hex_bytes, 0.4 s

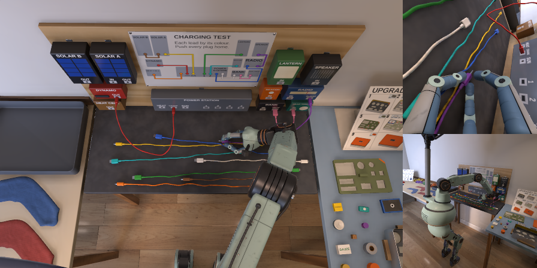R 114 1096 385, -80 58 12, -15 -40 90, 17, tips 0 -16 147, 15 9 147, -15 8 147. Base. Camera 1877, 1 94 35, 100 -1 0

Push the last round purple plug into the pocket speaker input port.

7DB8318047AF7D3842FFF80086F7D37727B17BC8887BB7BC800800800
